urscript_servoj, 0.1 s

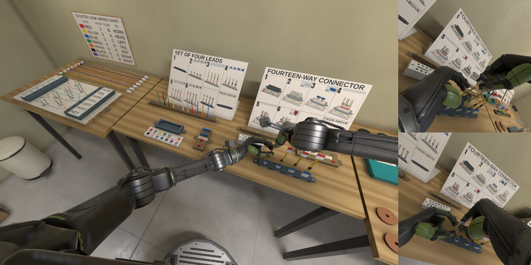R joints 92 57 -109 121 37 -74 101, 490 -247 953, 11 3 -99, 92 -37 9, 0, tips 15 37 124, 16 55 126, 7 45 62, -10 43 56, -22 42 51. L joints 42 0 -73 58 13 13 115, 493 -238 902, -17 -98 -5, -99 17 0, 14, tips 15 -32 124, 24 -61 125, 7 -62 125, -10 -40 66, -22 -40 60. Torso joints 460. Base. Head 6 49. Camera 101 6 1426, 65 7 -75, 10 -99 0
servoj([1.6128, 0.9883, -1.9104, 2.1199, 0.6543, -1.2930, 1.7680]) # right
rq_move(255) # right
set_thumb([0.015, 0.037, 0.124]) # right
set_index([0.016, 0.055, 0.126]) # right
set_middle([0.007, 0.045, 0.062]) # right
set_ring([-0.010, 0.043, 0.056]) # right
set_little([-0.022, 0.042, 0.051]) # right
servoj([0.7250, 0.0013, -1.2800, 1.0085, 0.2305, 0.2255, 2.0064]) # left
rq_move(218) # left
set_thumb([0.015, -0.032, 0.124]) # left
set_index([0.024, -0.061, 0.125]) # left
set_middle([0.007, -0.062, 0.125]) # left
set_ring([-0.010, -0.040, 0.066]) # left
set_little([-0.022, -0.040, 0.060]) # left
set_torso([0.460])
set_base([0.000, 0.000, 0.0000])
set_head([0.1039, 0.8499])

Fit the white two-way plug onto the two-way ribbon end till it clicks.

servoj([1.6081, 0.9963, -1.9087, 2.1235, 0.6451, -1.2823, 1.7748]) # right
rq_move(254) # right
set_thumb([0.017, 0.046, 0.121]) # right
set_index([0.018, 0.046, 0.123]) # right
set_ring([-0.010, 0.042, 0.057]) # right
servoj([0.7254, 0.0015, -1.2797, 1.0101, 0.2304, 0.2245, 2.0062]) # left
rq_move(233) # left
set_thumb([0.015, -0.036, 0.124]) # left
set_index([0.024, -0.057, 0.125]) # left
set_middle([0.007, -0.057, 0.125]) # left
set_ring([-0.010, -0.040, 0.065]) # left
set_little([-0.021, -0.040, 0.060]) # left
set_base([0.000, 0.000, -0.0002])
